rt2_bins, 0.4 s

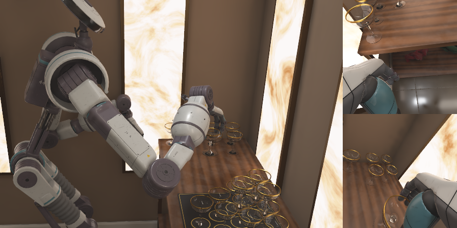R 667 -165 970, 1 0 -100, 90 43 1, 74, tips 21 10 154, 30 105 155, 6 103 154. L 365 210 747, -42 -26 -87, -89 -8 46, 119, tips 21 14 152, 30 -130 154, 6 -130 154. Base. Camera -86 -1654 1732, 32 87 -38, 94 -33 4

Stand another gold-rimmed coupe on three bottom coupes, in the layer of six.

0 120 55 140 128 128 128 128 128 128 128 128 128 128 128 128 128 128 128 128 128 128 128 0 128 128 128 128 128 128 128 128 128 128 128 128
